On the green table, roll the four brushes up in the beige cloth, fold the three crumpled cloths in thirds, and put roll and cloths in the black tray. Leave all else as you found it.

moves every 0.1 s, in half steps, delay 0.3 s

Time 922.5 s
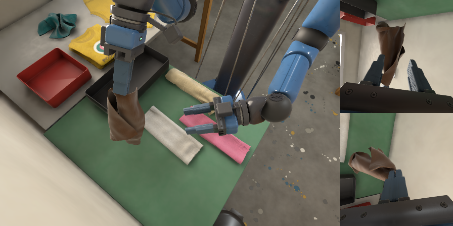C563 R473588311479581446487443419002e507594398 L510623312404526494506500400049e612610381

hold
hold
hold
hold
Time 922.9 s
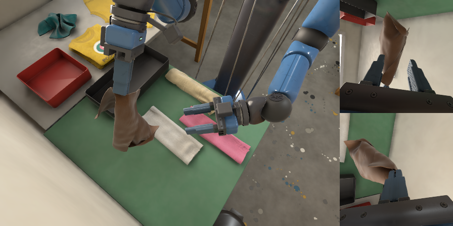C563 R473588311479581446487443419002e507594398 L510623312404526494506500400049e612610381

hold
hold
hold
hold
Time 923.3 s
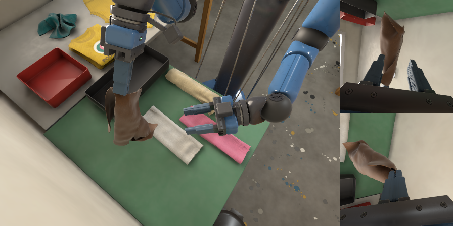C563 R473588311479581446488443419002e507594398 L510623312404526494506500400049e612610381

hold
hold
hold
hold
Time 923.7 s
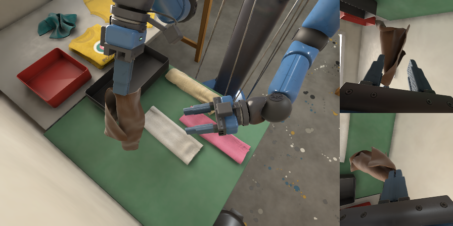C563 R473588311479581446488443419002e507594398 L510623312404526494506500400049e612610381

hold
hold
hold
hold
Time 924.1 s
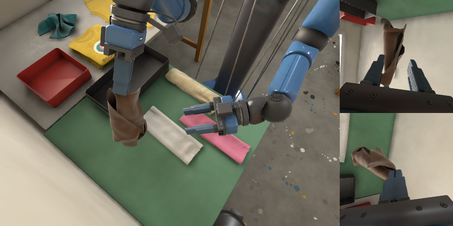C563 R473588311479581446488443419002e507594398 L510623312404526494506500400049e612610381

hold
hold
hold
hold
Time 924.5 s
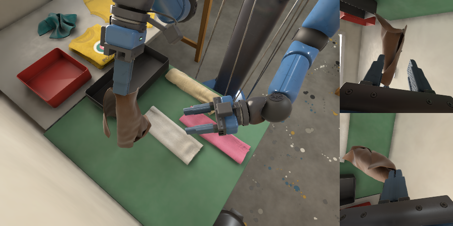C563 R473588311479581446488443419002e507594398 L510623312404526494506500400049e612610381

hold
hold
hold
hold
